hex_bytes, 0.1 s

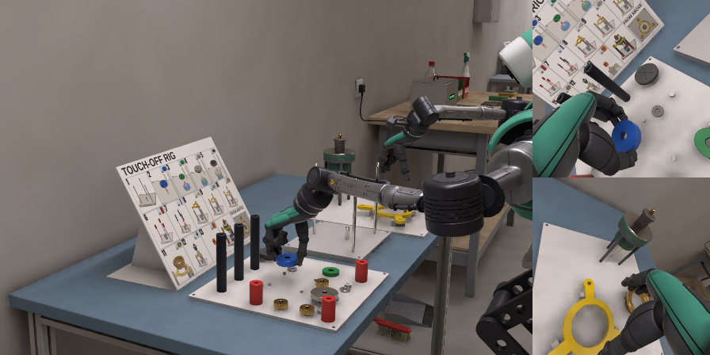R 373 450 1905, 0 100 0, -47 0 88, 96, tips 15 -12 123, 21 106 124, 4 106 125, -13 107 122, -28 104 102. L 52 529 1421, -1 100 -1, 79 0 -62, 43, tips 15 -17 124, 24 -75 126, 7 -75 126, -10 -40 58, -21 -40 52. Base. Camera 587, 0 24 97, 100 -1 0

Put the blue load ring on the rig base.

8008008008008008000008008008008008008008008008008008008008008008008187F76C6800800800B3B800800800800800800800800800800800800800800800800800800
